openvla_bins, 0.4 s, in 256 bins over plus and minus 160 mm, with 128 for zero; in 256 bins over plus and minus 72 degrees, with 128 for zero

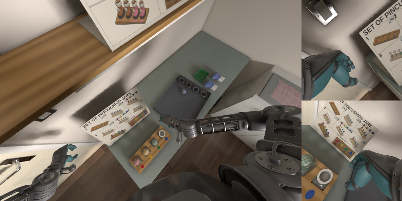R 108 165 723, 0 36 93, -78 -59 23, 50, tips 15 14 124, 24 79 126, 6 79 126, -10 40 66. L -449 305 592, -2 37 93, 58 76 -29, 29, tips 15 -25 124, 24 -69 125, 6 -69 126, -10 -40 66. Base. Head -19 69. Camera 871, 0 -36 -93

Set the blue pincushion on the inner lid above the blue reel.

169 68 151 128 133 142 133 128 128 128 128 128 128 128 128 128 128 128 128 128 128 128 128 128 128 78 128 128 128 128 128 128 128 128 128 128 128 128 128 128 128 128 128
